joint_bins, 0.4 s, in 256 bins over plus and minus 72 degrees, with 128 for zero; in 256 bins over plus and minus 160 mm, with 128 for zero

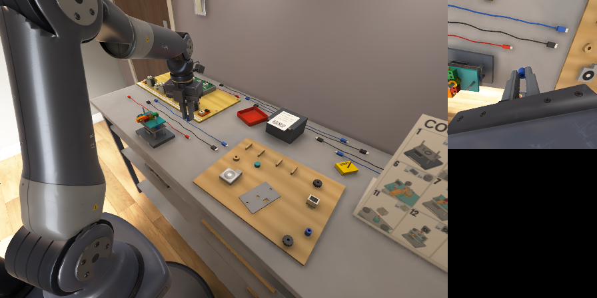R joints -19 33 76 0 71 1, 516 157 136, 1 0 -100, 32 -95 1, 14. Torso joints 438. Base. Camera 99 -297 522, 60 44 -67, 59 -81 0

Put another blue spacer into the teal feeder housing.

109 134 115 128 136 161 15 128 128 128 128
